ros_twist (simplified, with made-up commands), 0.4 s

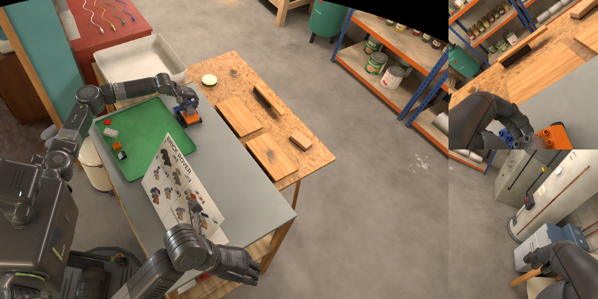R 602 -174 447, 0 0 -100, 100 0 0, 96, tips 15 -12 123, 21 106 124, 4 106 125, -13 107 122, -28 104 102. L 467 687 92, 6 -3 -100, -84 -53 -3, 25, tips 15 -26 124, 24 -65 126, 6 -67 125, -10 -43 55, -22 -42 51. Base. Camera 531 -422 1298, 6 58 -81, 100 -3 6

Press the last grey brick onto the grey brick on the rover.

right_twist: {linear: {x: 0.001, y: 0.001, z: -0.001}, angular: {x: 0.00, y: 0.00, z: 0.00}}
right_gripper: {position: 0.096}
right_thumb: {thumb_x: 0.000, thumb_y: 0.000, thumb_z: 0.000}
right_index: {index_x: 0.000, index_y: 0.000, index_z: 0.000}
right_middle: {middle_x: 0.000, middle_y: 0.000, middle_z: 0.000}
right_ring: {ring_x: 0.000, ring_y: 0.000, ring_z: 0.000}
right_little: {little_x: 0.000, little_y: 0.000, little_z: 0.000}
left_twist: {linear: {x: 0.001, y: 0.000, z: 0.019}, angular: {x: 0.00, y: 0.00, z: 0.00}}
left_gripper: {position: 0.010}
left_thumb: {thumb_x: -0.004, thumb_y: 0.000, thumb_z: -0.001}
left_index: {index_x: 0.000, index_y: 0.000, index_z: 0.000}
left_middle: {middle_x: 0.000, middle_y: -0.002, middle_z: 0.000}
left_ring: {ring_x: 0.000, ring_y: 0.000, ring_z: 0.000}
left_little: {little_x: 0.000, little_y: 0.000, little_z: 0.000}
cmd_vel: {linear: {x: 0.000, y: 0.000}, angular: {z: 0.000}}
